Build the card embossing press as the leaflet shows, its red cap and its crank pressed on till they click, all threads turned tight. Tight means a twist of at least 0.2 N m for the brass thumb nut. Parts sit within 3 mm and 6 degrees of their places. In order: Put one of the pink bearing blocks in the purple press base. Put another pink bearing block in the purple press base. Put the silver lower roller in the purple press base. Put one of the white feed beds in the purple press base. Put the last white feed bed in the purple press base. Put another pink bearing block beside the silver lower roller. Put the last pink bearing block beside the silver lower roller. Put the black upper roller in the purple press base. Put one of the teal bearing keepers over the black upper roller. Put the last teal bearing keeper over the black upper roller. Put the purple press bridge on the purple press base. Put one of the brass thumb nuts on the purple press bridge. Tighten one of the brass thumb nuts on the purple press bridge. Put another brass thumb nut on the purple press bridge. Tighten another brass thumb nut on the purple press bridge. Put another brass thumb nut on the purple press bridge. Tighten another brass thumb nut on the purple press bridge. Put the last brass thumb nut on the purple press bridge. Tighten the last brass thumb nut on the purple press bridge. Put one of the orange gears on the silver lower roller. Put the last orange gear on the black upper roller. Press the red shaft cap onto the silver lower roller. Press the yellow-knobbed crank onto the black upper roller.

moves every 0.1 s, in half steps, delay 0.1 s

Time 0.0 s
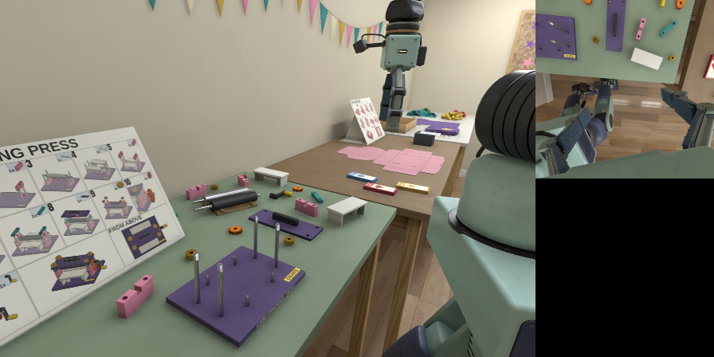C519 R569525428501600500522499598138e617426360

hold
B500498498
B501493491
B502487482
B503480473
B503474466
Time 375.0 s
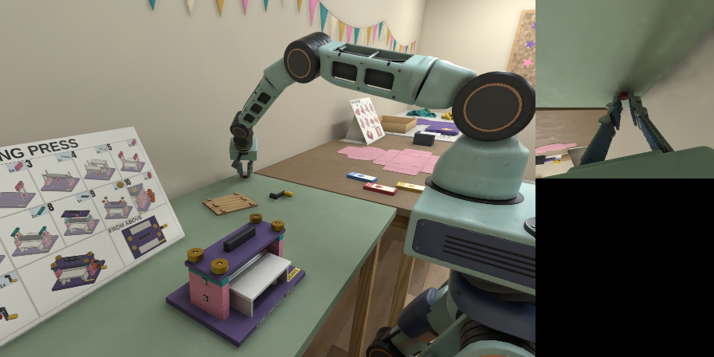C519 R479593541498577564400500497017e523490437

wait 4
R500488500
R501474496
R505460478494502500500
R512456455483506501500e515438492
R520464427473510500500e525428493
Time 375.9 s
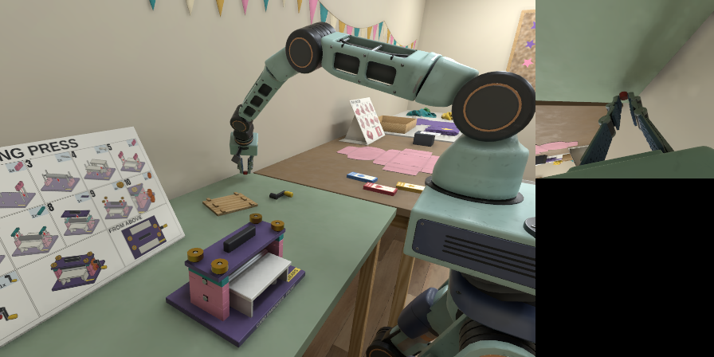C519 R480585537499580560400499499017e525481435

R527476406465514500500
R530484396463514499500
R530486396462514501500
R530488394461514503500
R530490396461514503500
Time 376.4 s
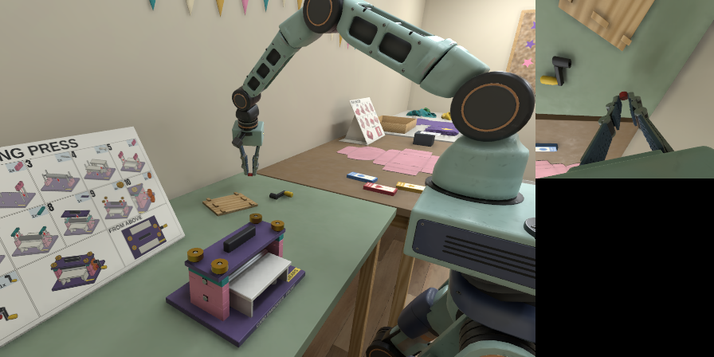C519 R487581513503593536400499510017e532466434

R530492394461514505500
R530494394461514505500
R530494394461514505500
R530496394462514507500
R530498394462514509500
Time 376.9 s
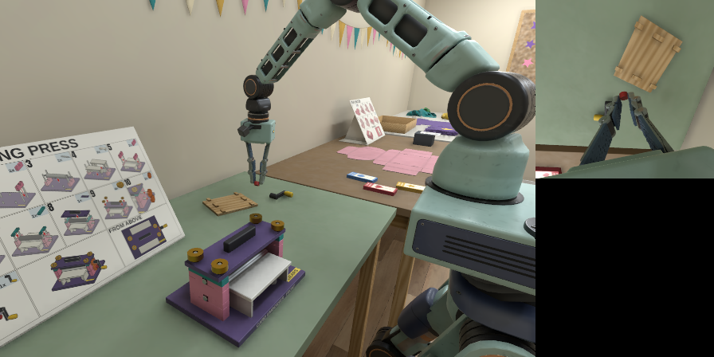C519 R494579484500600502403500523017e543454435

R530498394462514509500
R530498394462514509500e545478512
R530498396463514512500
R530500394463514512500
R529500398465514512500
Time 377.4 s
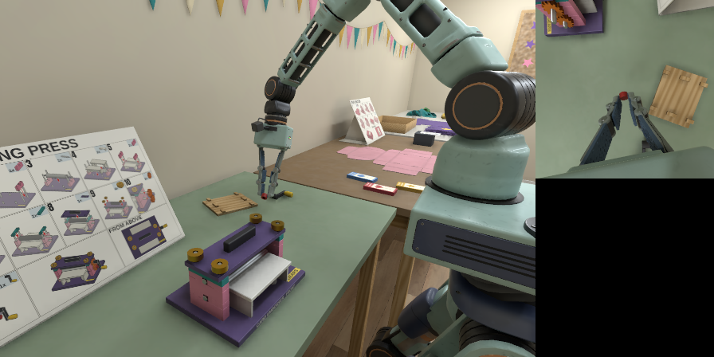C519 R502578456489595471406500535017e556447438

R530502396464514514500
R532504397464514516500
R532508395464514516500
R530510396466514517500
R527512406470514516500
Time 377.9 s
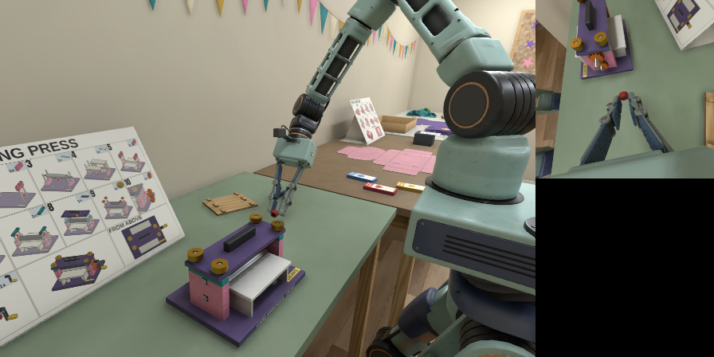C519 R511579425469577444412500548017e573449448

R521514419474512515500
R512514441480508511500
R504514466488504507500e517536528
R500508485493502504500e504520514
R499504496e501506504
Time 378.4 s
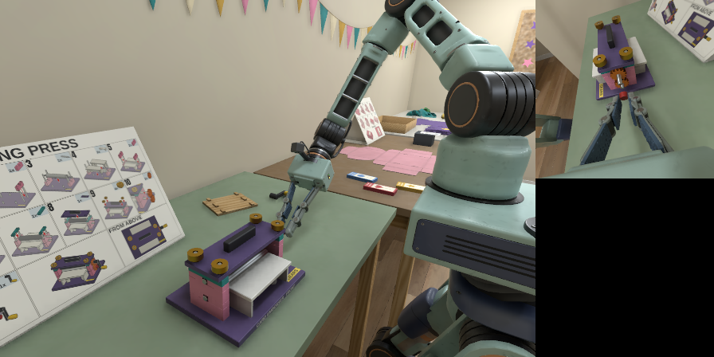C519 R513583411459565436416500554017e582458457

R500500500
hold
hold
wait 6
R499502498
R497506495
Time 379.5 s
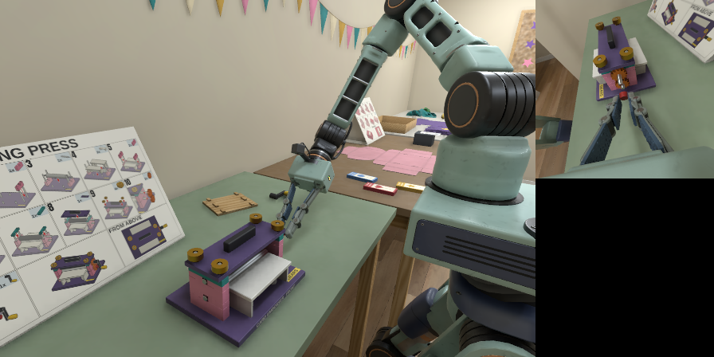C519 R513583411459564435416500554017e582459458

R496512493
R494516492
R493516489
R491514489
R490508486
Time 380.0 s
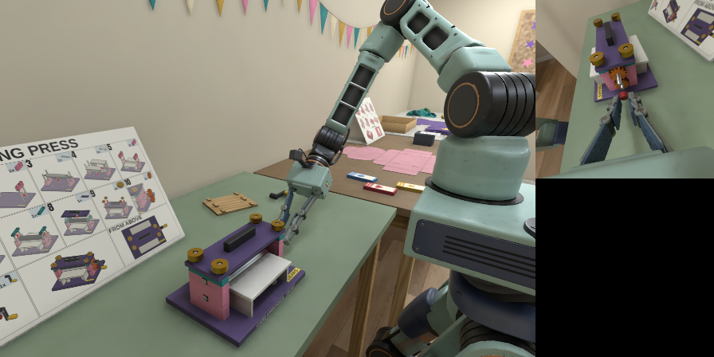C519 R512586409459564435416500554017e581462460

R488502484
R491500487
R495500490
hold
hold
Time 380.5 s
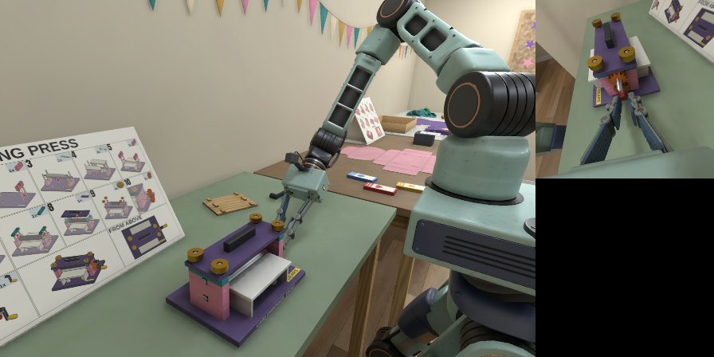C519 R510587405459564435416500554017e579464461

hold
R499500498
R496500493
R493500488
R491500487
R493500489
R493500488
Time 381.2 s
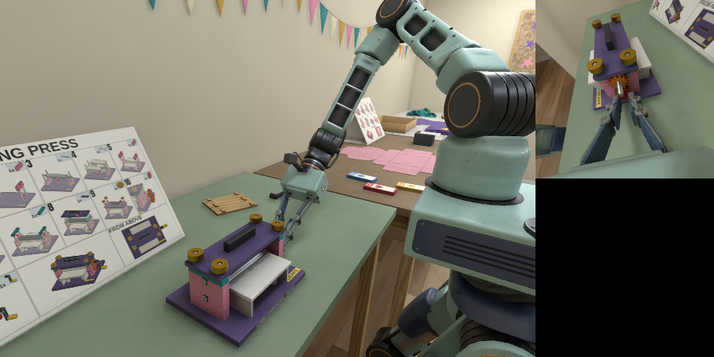C519 R509587404459564436416500554017e578464461

R493502488500498500500
hold
hold
R497502491
R499502496
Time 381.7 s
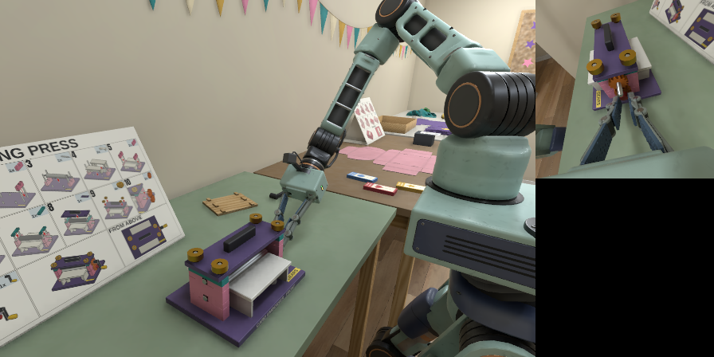C519 R508587404459565436416500554017e578464460

R502502501
R505502506
R506502508
R506502508
hold
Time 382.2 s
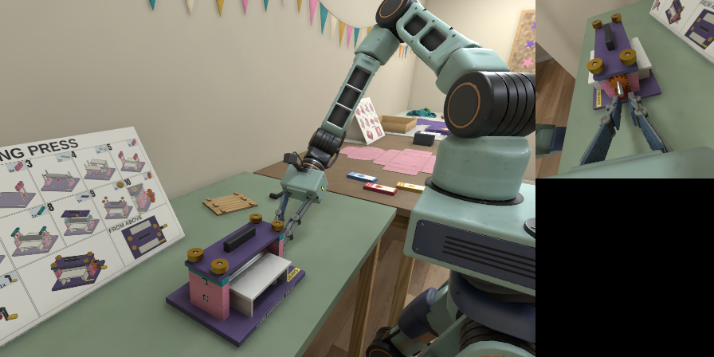C519 R509587404459564435416500554017e578465461

hold
R503500503
R500500500
hold
R500502500
hold
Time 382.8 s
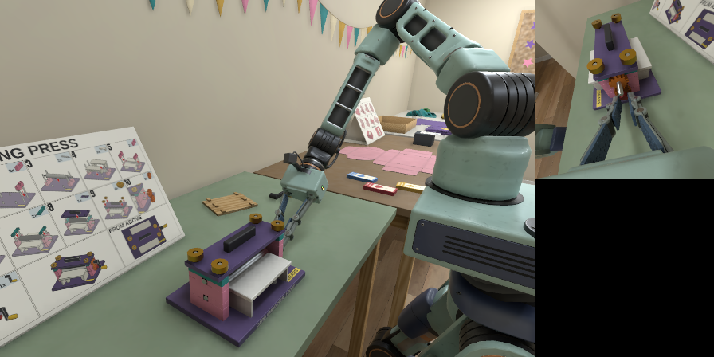C519 R509587404459564435416500554017e578464461

hold
R500502500500500500515
hold
R500500500
hold
hold
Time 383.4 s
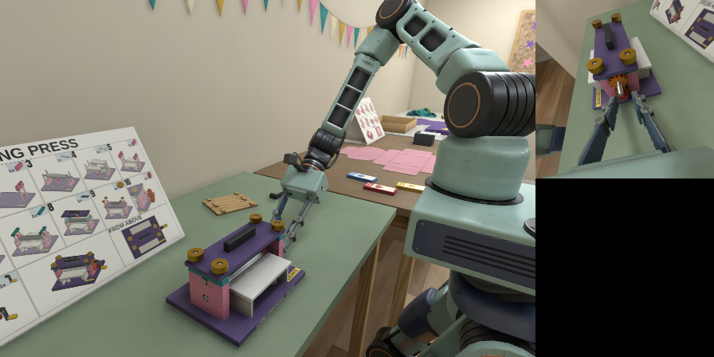C519 R509587404459564435416500554032e578465461

hold
R507498511
R512496522501502498500
R513494533503510497500
R507494538505518497497
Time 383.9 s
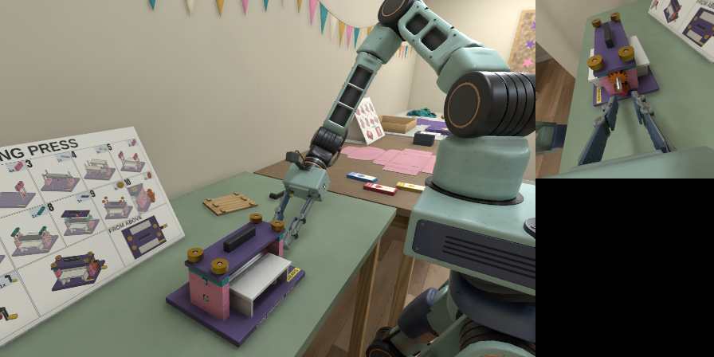C519 R510586407458565436416501555032e579464460

R500496540507528496500
R493496542509534492500
R490498541509536490500
R488498540509536490500
R488498540507536492500
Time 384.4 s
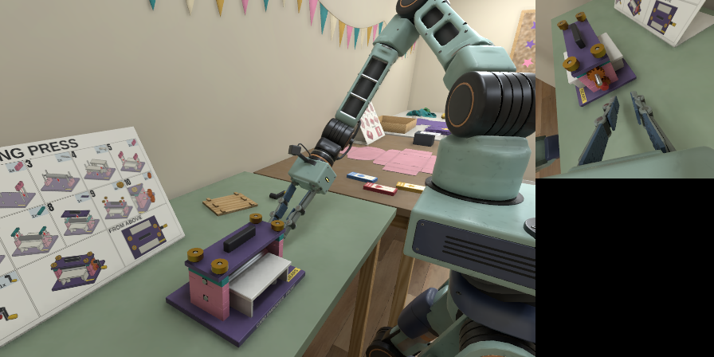C519 R509585418447572455435500576029e589459459

R490498539507536492500
R490498539507538490500
R490498539505538489500
R490496539503536490500e549540519
R490496539503536490500e548548521
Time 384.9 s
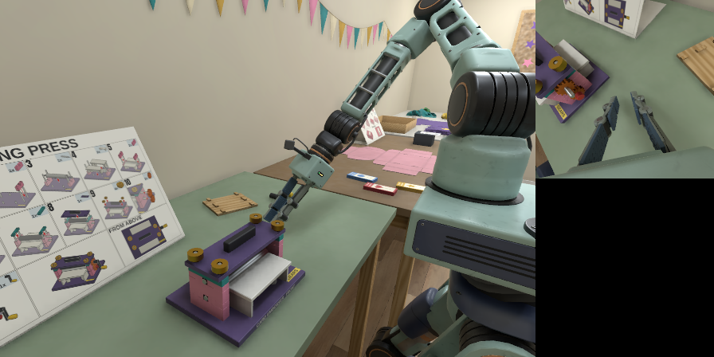C519 R507585429443579478464500593029e601462460

R491498537503538490500e532544518
R491498537503538490500e514536515
R490496539501538490500e503526511
R492496539501538490500
R493498536501536490500
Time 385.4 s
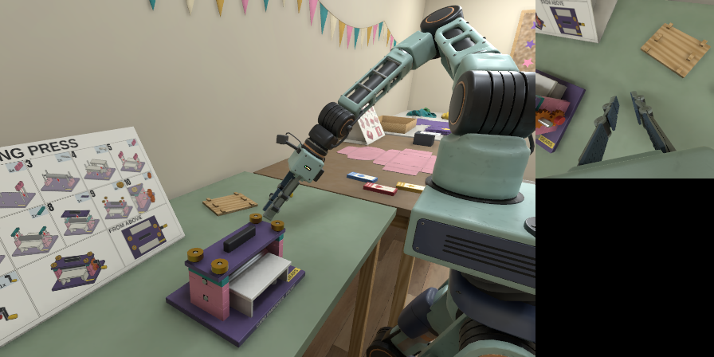C519 R504584439447585499499501600029e607471465

R493496536500536492500e480504504
R495496536499538491500e478504504
R495496536497538491500e474500503
R498496535497536491500e473494500
R498494535499538491500e473492500
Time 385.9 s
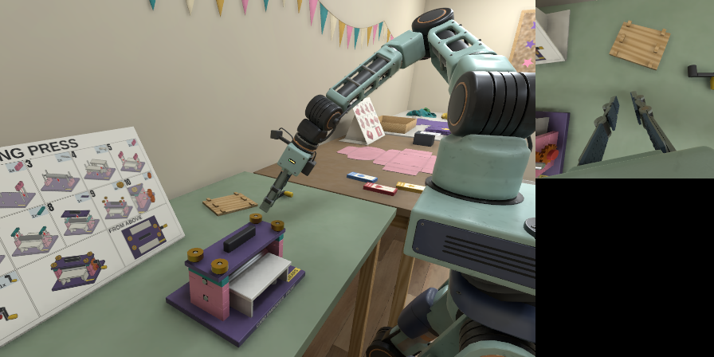C519 R503583449457589514533501594029e602472466

R500494535497538491500e473494500
R502494536496536493500e476492497
R504494535496536493500e480494498
R505494533496538493500e480494498
R504492535494538494500e482496499
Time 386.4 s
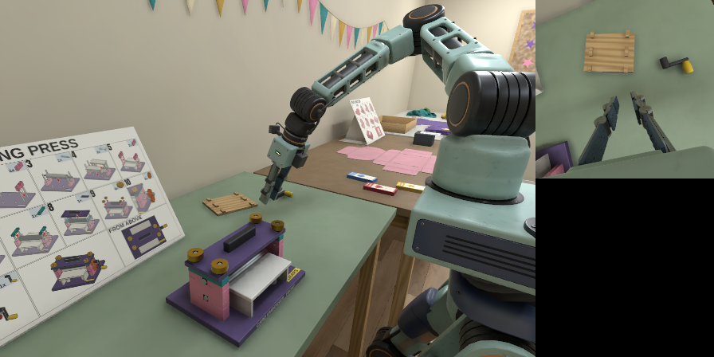C519 R504581458471593523563500577029e595471465

R507492533494536494500e485498500
R508492534494538494500e487500500
R509494532494536494500
R511494533493538496500
R511494533493536496500
